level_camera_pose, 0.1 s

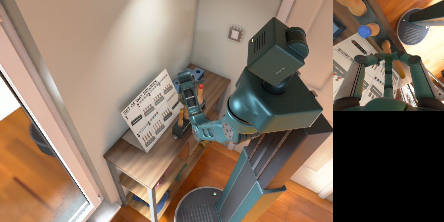R 129 1018 917, 11 99 -6, -16 -4 -99, 14, tips 0 -16 152, 13 8 152, -12 7 152. Base. Camera 1233, 1 77 64, 100 -1 0
R532755479511599494484496401014t500500500i500500500m500500500 B500500500

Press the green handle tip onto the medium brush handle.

R532755479511599494485496401014i501500500m499500500
